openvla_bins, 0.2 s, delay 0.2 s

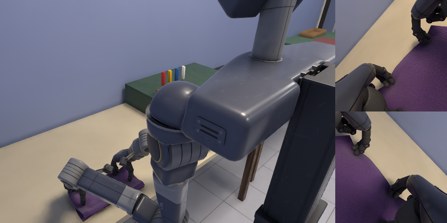R -177 252 1044, -4 87 49, -84 -30 46, 51, tips 15 14 124, 23 80 126, 6 80 125, -10 40 66, -21 39 60. L -307 300 946, -5 87 49, 39 47 -79, 51, tips 14 -13 125, 23 -80 125, 6 -79 125, -10 -40 66, -21 -39 60. Base. Camera 1538, 4 -87 -49

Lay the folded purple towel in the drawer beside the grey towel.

128 128 128 128 128 128 122 128 132 128 128 125 128 128 125 128 128 128 128 128 128 128 128 128 128 128 128 128 122 128 124 127 128 131 128 128 132 127 128 128 128 128 128 128 128 128 128
